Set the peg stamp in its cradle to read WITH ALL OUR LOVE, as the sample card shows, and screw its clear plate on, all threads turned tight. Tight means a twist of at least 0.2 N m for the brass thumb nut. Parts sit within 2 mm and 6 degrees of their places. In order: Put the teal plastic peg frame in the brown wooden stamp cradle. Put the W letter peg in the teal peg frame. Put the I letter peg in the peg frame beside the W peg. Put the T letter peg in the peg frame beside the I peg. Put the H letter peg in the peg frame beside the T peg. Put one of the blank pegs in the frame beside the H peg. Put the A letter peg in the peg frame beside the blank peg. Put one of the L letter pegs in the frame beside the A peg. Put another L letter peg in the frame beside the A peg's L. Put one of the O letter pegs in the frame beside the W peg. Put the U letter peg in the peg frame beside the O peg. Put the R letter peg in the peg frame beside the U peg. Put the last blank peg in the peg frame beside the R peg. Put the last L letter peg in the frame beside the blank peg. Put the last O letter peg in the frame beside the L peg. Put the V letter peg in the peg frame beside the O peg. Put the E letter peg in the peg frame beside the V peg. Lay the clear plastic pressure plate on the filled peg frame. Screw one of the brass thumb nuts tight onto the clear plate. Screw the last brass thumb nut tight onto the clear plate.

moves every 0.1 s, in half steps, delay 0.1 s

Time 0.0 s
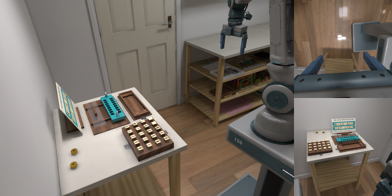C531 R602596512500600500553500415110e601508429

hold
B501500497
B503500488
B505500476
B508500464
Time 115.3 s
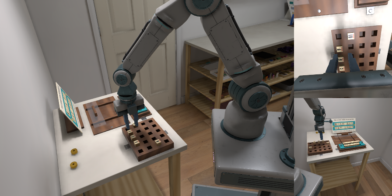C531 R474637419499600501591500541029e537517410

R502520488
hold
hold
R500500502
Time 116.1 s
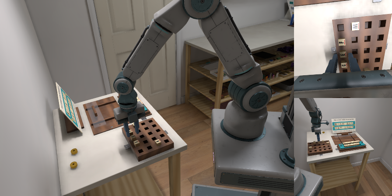C531 R474641415499600500591501541029e535519408

R500532500
R500520500
R500510502
hold
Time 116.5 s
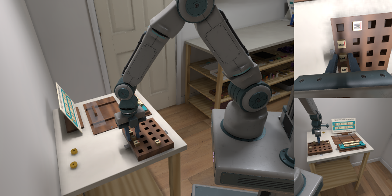C531 R474646415499600500591500541029e531521408

R500500500
R502498500500500500471
hold
R500500500
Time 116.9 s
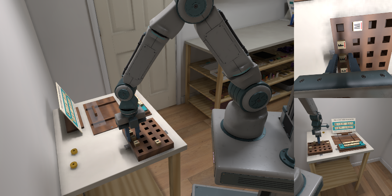C531 R474647415499600500591500541020e531521408

hold
R500498500
R500484500
R500466500
R500448500e532480495
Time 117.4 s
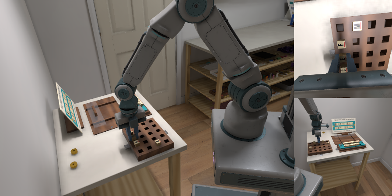C531 R474646415499600500591500541018e532521408

R500434506e540476499
R497436530e534480511
R493448560
R490470584
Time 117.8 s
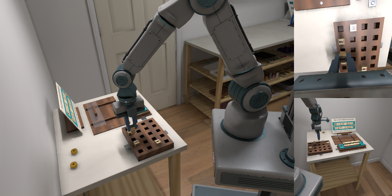C531 R474633417499600501591501541018e539516409

R490490598
R488500602
R488502602
R488500602
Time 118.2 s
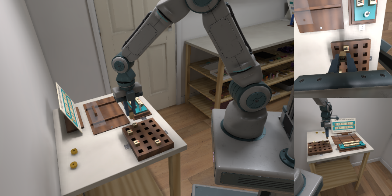C531 R472629438500600500591500541018e538517416

R490500602e477516536
R490500602e475520537
R488500600
R488500602
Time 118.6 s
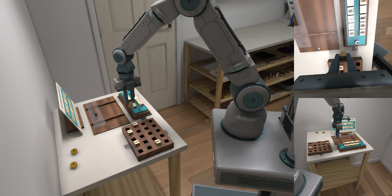C531 R470629460500600500591500541018e533520425

R490500602
R490500602
R490500600
R488502602e475538551
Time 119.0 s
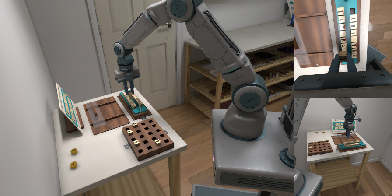C531 R468629482500600500591500541018e528526436

R488502600e475542551
R490510594e477544554
R492518584e479544552
R493530554
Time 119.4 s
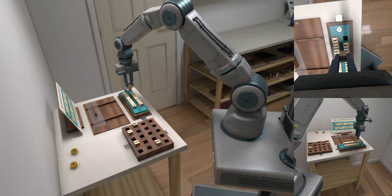C531 R466630504500600500591500541018e523535448

R496534522
R500522504
hold
hold
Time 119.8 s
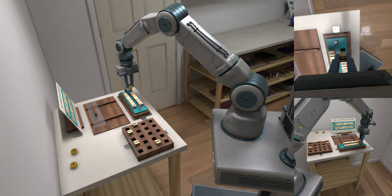C531 R465636511500600500591500541018e521541453

hold
R498516500
R498532500
R498536500
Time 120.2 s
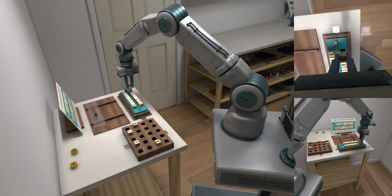C531 R465638511500600501591500541018e520541453

R500528498
R502526498
R500526500500500500510
R500516500500500500508
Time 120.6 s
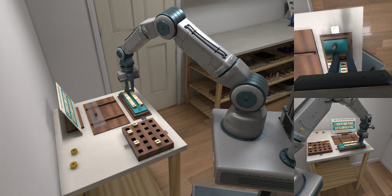C531 R465645511500600501591500541018e519544455

R500504500
hold
R500496500
R500474500
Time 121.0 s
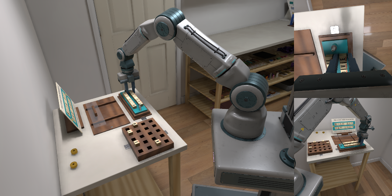C531 R465646511500600501591500541026e518545455

R494450496
R473448475
R447464451498500500503
R429482435e469514463
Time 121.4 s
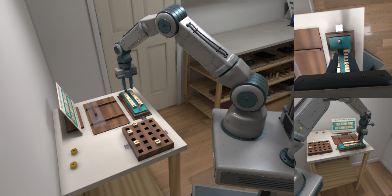C531 R461637507500600501591500541026e519542453

R423494430500500498500
R420500426
R420502426500500500503
R420502426
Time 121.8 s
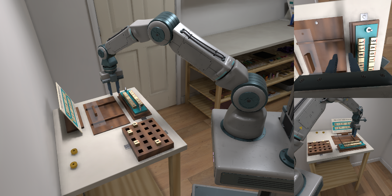C531 R444636492500600500591500541032e512546445

R418500426
R420502428
R427504434
R449516453
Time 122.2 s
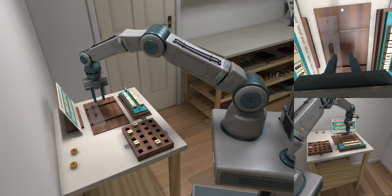C531 R426636477500600500591500541032e504555439

R471526475500500500503
R490518490
R498506498
hold
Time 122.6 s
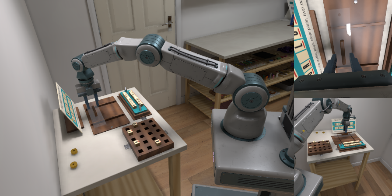C531 R421640471501600500591499541035e499563437

hold
R500500500
hold
hold
R500516500
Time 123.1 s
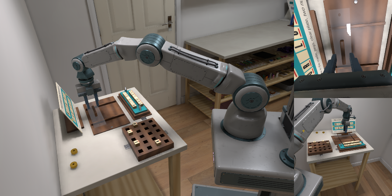C531 R421640471500600500591500541035e499563437

R500530502
R500536502
R500530500
R502522500
